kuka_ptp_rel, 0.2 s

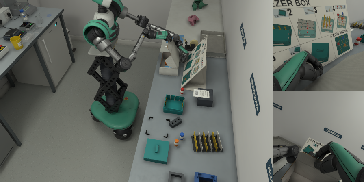R joints 45 19 -62 111 -12 -71 73, 526 71 262, 56 27 -78, 82 0 58, 2, tips 15 36 125, 24 54 125, 6 52 126, -10 40 66, -22 39 60. L joints 57 16 -55 40 87 -42 -4, 647 60 60, -13 -52 -84, -97 25 0, 0, tips 15 -41 124, 24 -50 125, 7 -50 125, -10 -41 60, -21 -40 55. Torso joints 369. Base. Camera 637 -1603 1329, -17 69 -70, 98 20 -4

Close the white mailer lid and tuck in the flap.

R: PTP_REL {A1 0.01, A2 -0.03, A3 -0.01, A4 -0.05, A5 0.00, A6 0.01, A7 0.00}
R: GRIP(0.0)
R: SET_thumb({thumb_x 0.0, thumb_y 2.1, thumb_z -0.2})
R: SET_middle({middle_x 0.1, middle_y 3.1, middle_z -0.6})
L: PTP_REL {A1 0.02, A2 -0.04, A3 0.03, A4 -0.10, A5 0.04, A6 -0.02, A7 -0.09}
